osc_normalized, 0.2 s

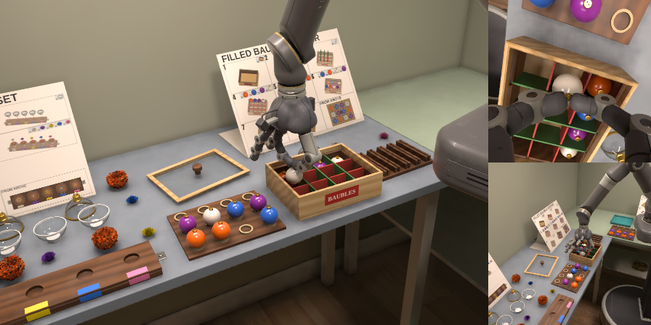R 498 154 893, -1 0 -100, 100 1 -1, 2, tips 0 -15 158, 30 105 171, 0 10 161, -30 114 166. Base. Camera -213 811 1455, 70 -51 -49, -62 -78 -7

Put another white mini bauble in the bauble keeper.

[-0.003, -0.003, -0.011, 0.000, 0.000, 0.000, 1.00, 0.000, 0.000, 0.000, 0.000, 0.000, 0.000, 0.000, 0.000, 0.000, 0.000, 0.000, 0.000, 0.000, 0.000, 0.000]
